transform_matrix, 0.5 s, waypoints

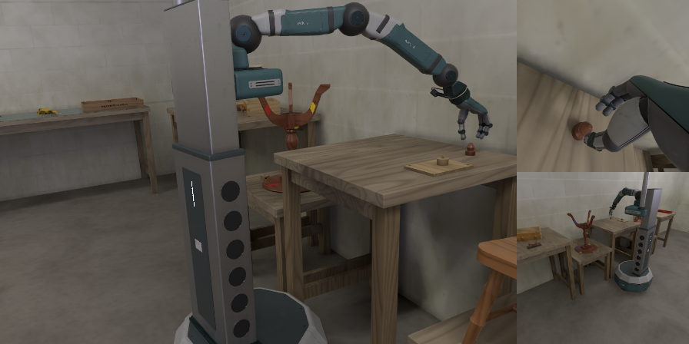R 724 -364 869, 0 0 -100, 87 -50 0, 41, tips 15 19 124, 24 74 125, 6 75 125. Base. Camera -637 -1131 1154, 52 81 -26, 83 -55 -6
matrix: 0.499 0.867 -0.001 0.724 0.867 -0.499 0.001 -0.364 0.000 -0.002 -1.000 0.869; gripper: 0.041; thumb: 0.015 0.019 0.124; index: 0.024 0.074 0.125; middle: 0.006 0.075 0.125
base: 0.000 0.000 0.000

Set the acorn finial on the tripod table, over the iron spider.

matrix: 0.496 0.868 0.003 0.721 0.868 -0.496 0.002 -0.365 0.004 0.001 -1.000 0.825; gripper: 0.039; middle: 0.007 0.075 0.125
base: 0.000 0.000 -0.001
